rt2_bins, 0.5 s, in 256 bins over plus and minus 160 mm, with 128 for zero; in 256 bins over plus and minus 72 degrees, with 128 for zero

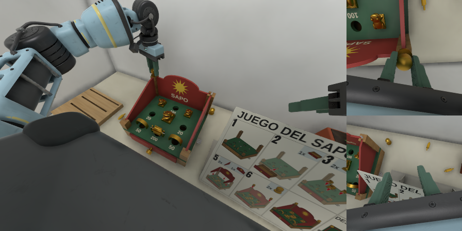R 465 -145 326, 52 24 -82, 43 -90 0, 49. L 575 352 211, 0 0 -100, 28 96 0, 26. Base. Camera 178 36 510, 55 29 -78, 47 -88 0

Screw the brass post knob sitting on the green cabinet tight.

0 128 128 128 128 128 128 141 127 127 128 128 129 157 166 128 128 128
